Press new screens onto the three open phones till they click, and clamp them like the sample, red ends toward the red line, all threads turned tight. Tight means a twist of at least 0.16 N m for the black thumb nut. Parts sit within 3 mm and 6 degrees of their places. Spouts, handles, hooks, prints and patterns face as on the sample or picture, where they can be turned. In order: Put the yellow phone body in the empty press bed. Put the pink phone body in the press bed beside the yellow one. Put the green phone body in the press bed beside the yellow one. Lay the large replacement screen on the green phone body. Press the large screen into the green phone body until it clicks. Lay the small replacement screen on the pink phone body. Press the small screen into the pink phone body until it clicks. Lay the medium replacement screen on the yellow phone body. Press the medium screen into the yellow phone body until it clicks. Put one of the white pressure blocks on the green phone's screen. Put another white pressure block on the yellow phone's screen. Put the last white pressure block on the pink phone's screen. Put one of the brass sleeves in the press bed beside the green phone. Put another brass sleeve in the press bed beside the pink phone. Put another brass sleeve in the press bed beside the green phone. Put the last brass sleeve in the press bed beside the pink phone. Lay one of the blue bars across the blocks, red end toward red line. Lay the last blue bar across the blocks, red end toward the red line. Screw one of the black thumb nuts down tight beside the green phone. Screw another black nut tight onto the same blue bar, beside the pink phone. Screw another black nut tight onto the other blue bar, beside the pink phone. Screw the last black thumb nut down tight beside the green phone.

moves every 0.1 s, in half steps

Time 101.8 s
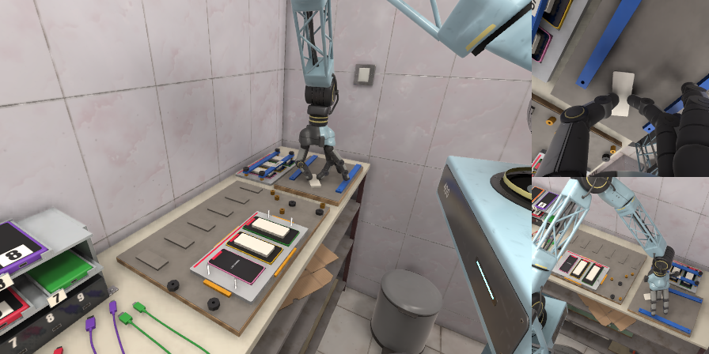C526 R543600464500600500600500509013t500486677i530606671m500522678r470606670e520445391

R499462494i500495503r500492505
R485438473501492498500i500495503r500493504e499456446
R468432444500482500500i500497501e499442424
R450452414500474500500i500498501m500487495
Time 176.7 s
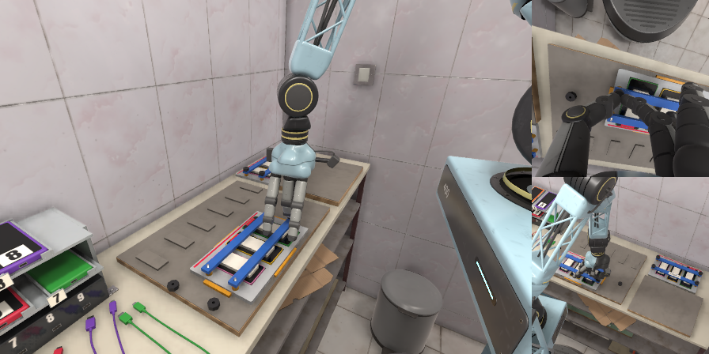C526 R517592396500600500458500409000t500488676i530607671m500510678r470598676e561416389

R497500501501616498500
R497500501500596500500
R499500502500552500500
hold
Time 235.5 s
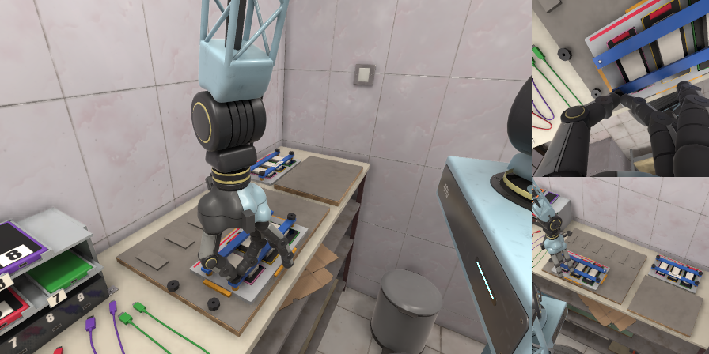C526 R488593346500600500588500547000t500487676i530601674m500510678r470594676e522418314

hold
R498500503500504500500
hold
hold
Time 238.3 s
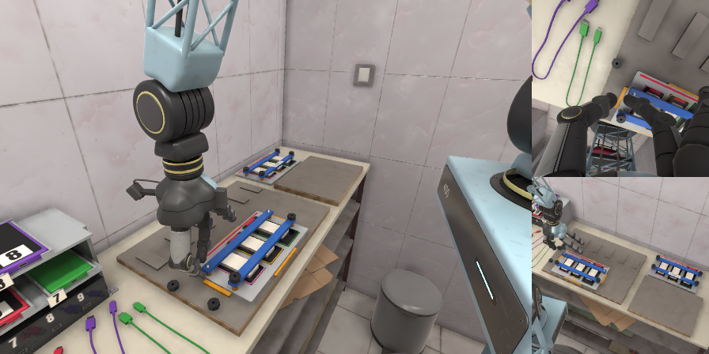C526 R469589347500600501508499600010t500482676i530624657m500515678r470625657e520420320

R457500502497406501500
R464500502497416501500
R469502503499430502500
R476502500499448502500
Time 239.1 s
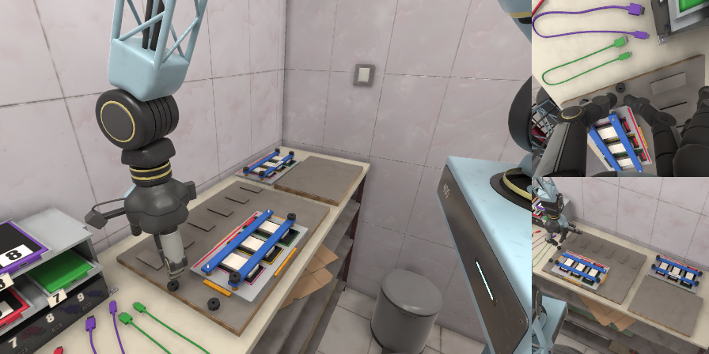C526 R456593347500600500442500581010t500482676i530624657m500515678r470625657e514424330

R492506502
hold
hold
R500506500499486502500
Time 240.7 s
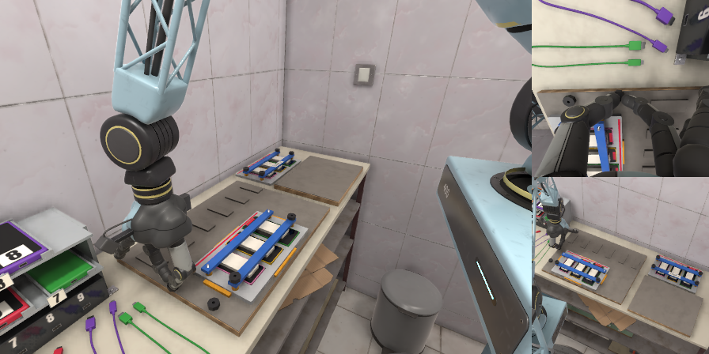C526 R456600347500600500418500558001t500487676i530624657m500512678r470625657e509430336

Rt500504498i500493506m500492497r500494505
Ri500492506m500492497r500494505
Rt500504498i500492506m500492497r500493505
Rt500505498i500492506m500491497r500492506
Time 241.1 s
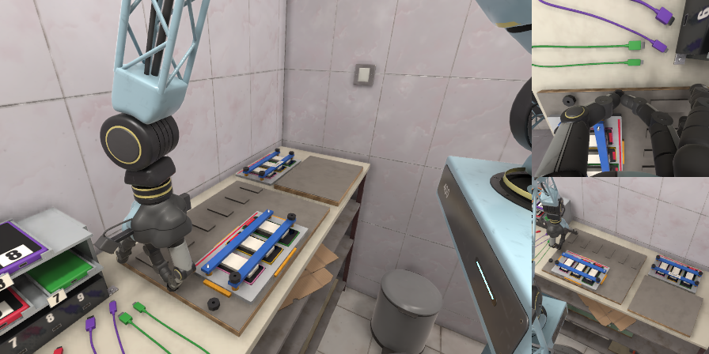C526 R455600348500600500418500558000t500488675i530614665m500510677r470616664e509430336

Rt500506498i500492505m500490496r500493505
R500498500t500507497i500492505m500489495r500492505
R500478500i500493504m500488495r500493505
R500452500t500508496i500492505m500487494r500492505
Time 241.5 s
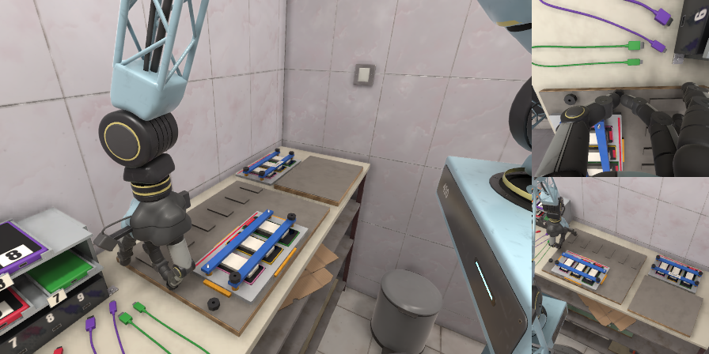C526 R455598348500600500419500558000t500488675i530605671m500510678r470607670e510429336

R500416500i500492504m500486494r500492504
R500392500i500493504r500495502
R500374500i500495502r500496502
R502372501500498500500i500496502r500494503
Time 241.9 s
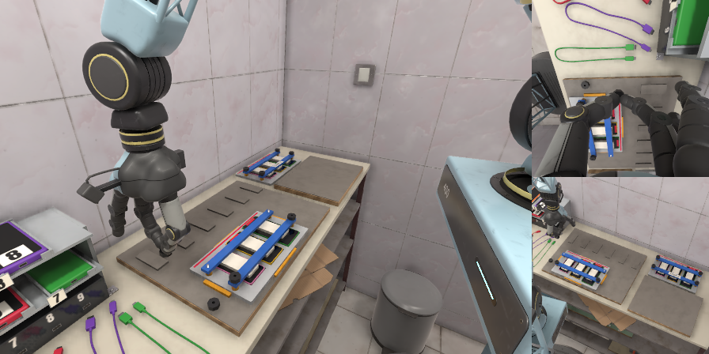C526 R456575347499600500418499558000t500487675i530597675m500509678r470601674e524417333

R502392501500490500500
R502422501498480499500
R503450502499462497500
R507464505499442497500
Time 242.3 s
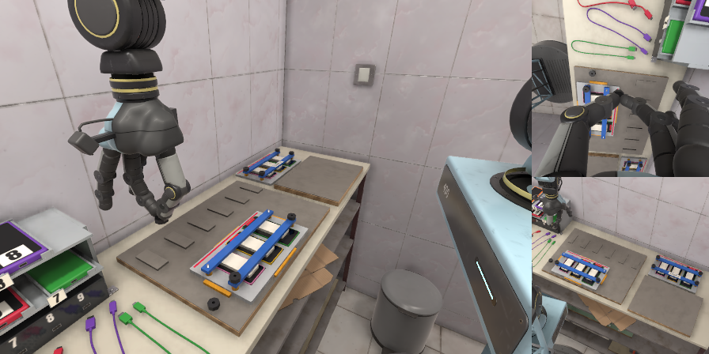C526 R456560348500600500409500540000t500487675i530595676m500509678r470595676e536409333

R514468505500424500500
R519468508500414500500
R526474511500410500500
R532482513498410499500
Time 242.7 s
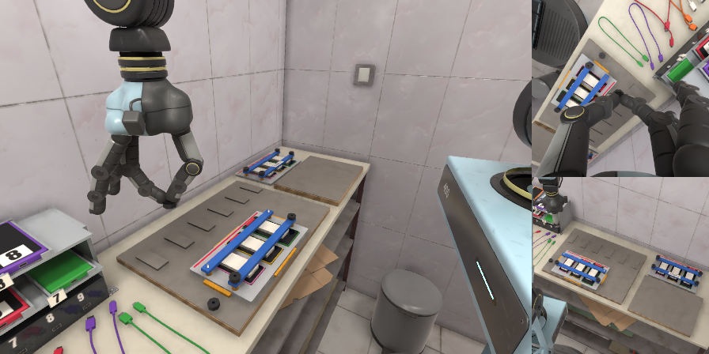C526 R461554349499600500402499480000t500487675i530595676m500509678r470595676e543406338

R539492515498410499500
R539498515498412499500
R537506513500412500500
R532516513500410500500
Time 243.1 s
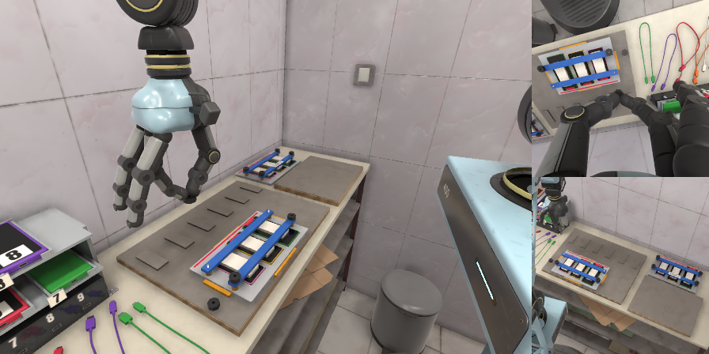C526 R467554352500600500427500432000t500487675i530595676m500509678r470595676e549404343

R531526512498408499500
R523534509498404499500
R515542506500400500500
R509546504500398500500
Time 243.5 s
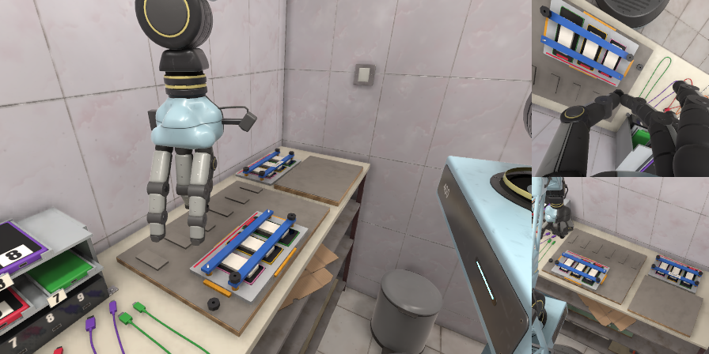C526 R472561354500600500487500401000t500487675i530595676m500509678r470595676e549405351

R506548502500396500500
R503548502500392500500
R500548500499392502500
R500548500499394502500
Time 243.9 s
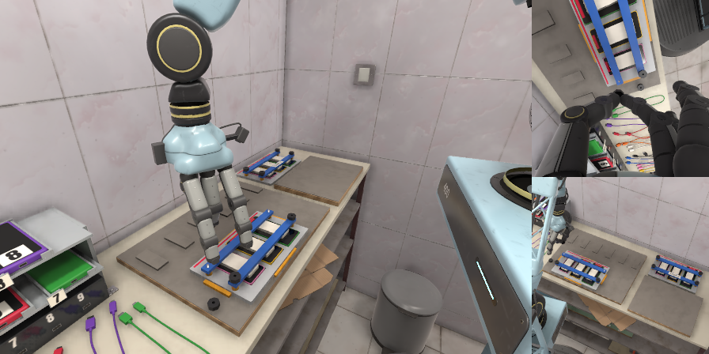C526 R473571354500600500559500420000t500487675i530595676m500509678r470595676e544411361

R500548500500398500500
R501542498500408500500
R501536498500420500500
R502530501499440502500
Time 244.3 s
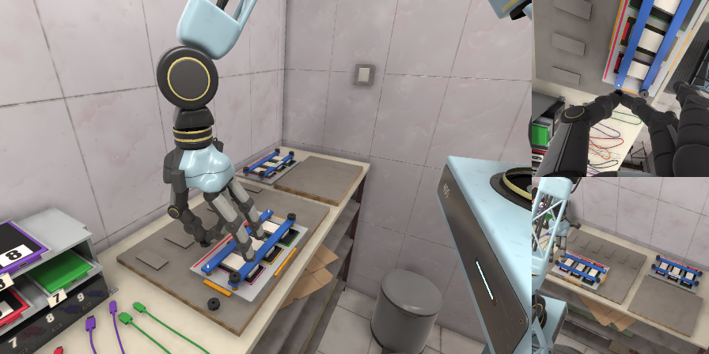C526 R473581354500600501598500479000t500487675i530595676m500509678r470595676e539417372

R500528500499460502500
R500534500500478500500
R500546500500490500500
R500542500
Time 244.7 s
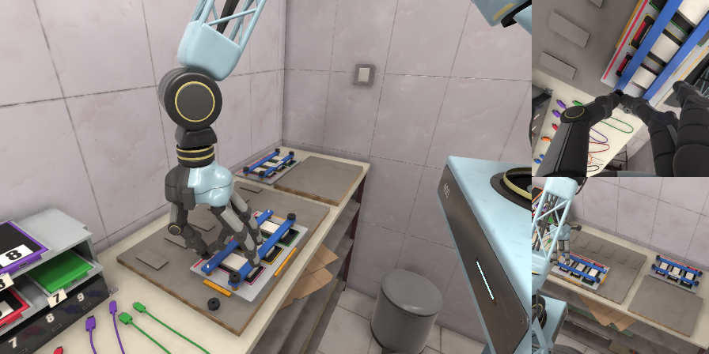C526 R473589354500600500600500494000t500487675i530595676m500509678r470595676e534422376

hold
R501502498
hold
hold
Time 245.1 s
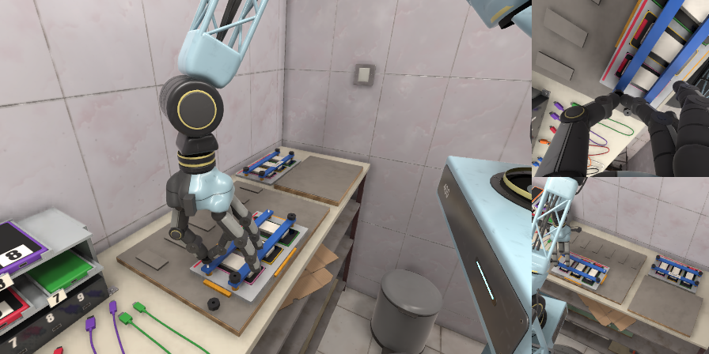C526 R473590354500600500600500494000t500487675i530595676m500509678r470595676e532424376

R500504500
R500508500
R500512500
R500512500
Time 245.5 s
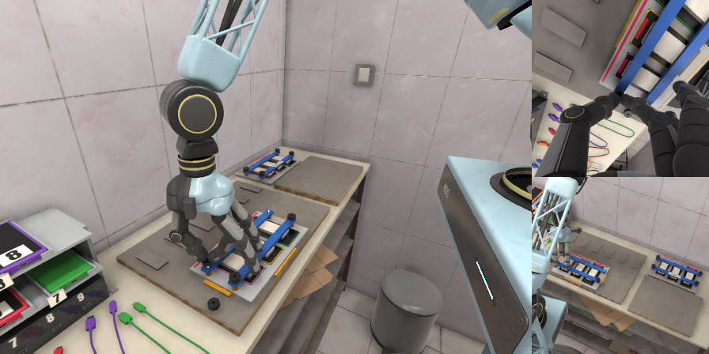C526 R473592354500600500600500494000t500487675i530595676m500509678r470595676e531425376

R500508500500528500500
R499504497500570500500
R499500497501602498500
R498500496501614498500e481484436
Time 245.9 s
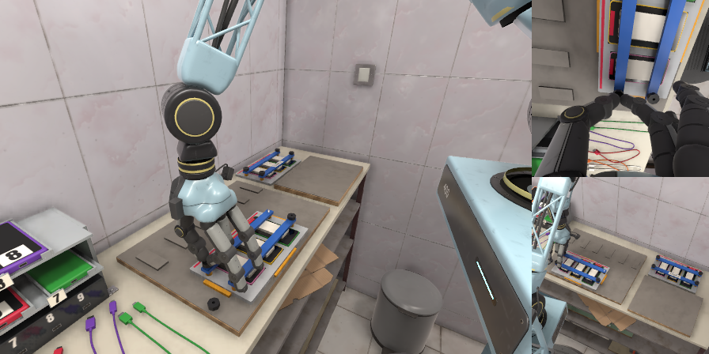C526 R473592354500600500584500445000t500487675i530595676m500509678r470595676e529423370

R497502498501616498500
R498502499502616501500
R498502499500616500500
R498502499500616500500
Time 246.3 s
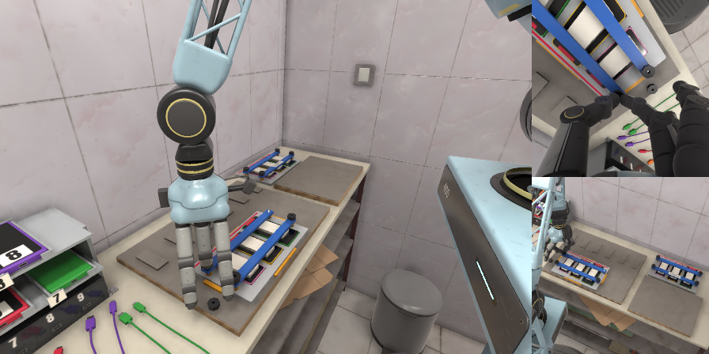C526 R472593353500600500526500403000t500487675i530595676m500509678r470595676e525421358

R497502501501616498500
R497502501501616498500
R499500502501592498500
R500500500500548500500
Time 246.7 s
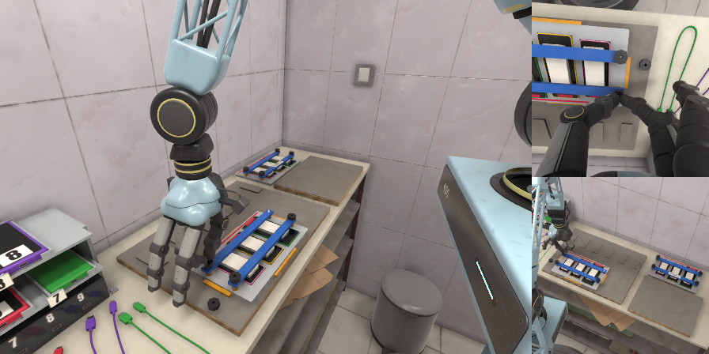C526 R471593354500600500450500413000t500487675i530595676m500509678r470595676e523420348

hold
hold
R502502501500544500500
R501502503501590498500
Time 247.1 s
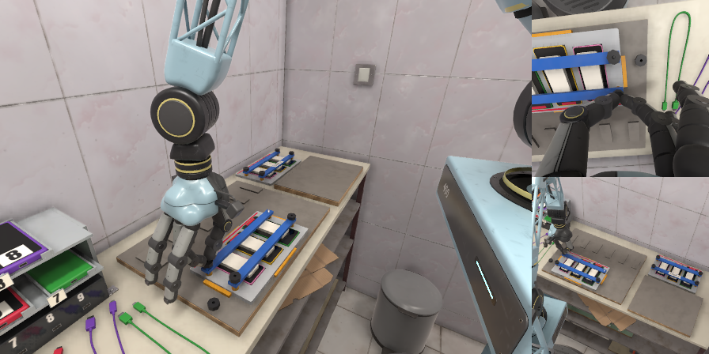C526 R471593354499600500429499429000t500487675i530595676m500509678r470595676e522420346

R499502504501614498500e484502445
R499502504500616500500
R501502503500618500500
R502502504501618498500
